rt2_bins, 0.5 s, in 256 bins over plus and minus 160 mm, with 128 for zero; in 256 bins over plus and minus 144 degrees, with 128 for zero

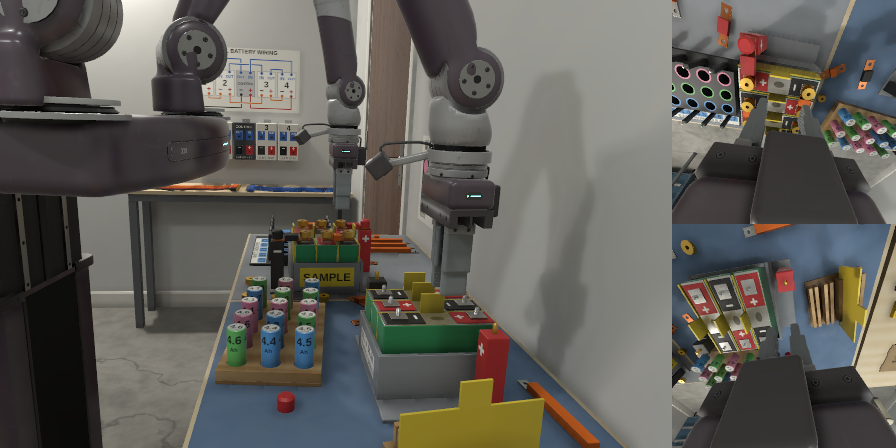R 467 -119 169, 0 1 -100, 20 -98 -1, 20. L 321 338 179, 0 0 -100, 16 -99 0, 46. Base. Camera 360 -661 349, -5 98 -21, 100 6 3

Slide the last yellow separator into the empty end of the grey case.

0 134 37 123 128 128 132 201 128 127 128 128 128 128 131 128 128 128
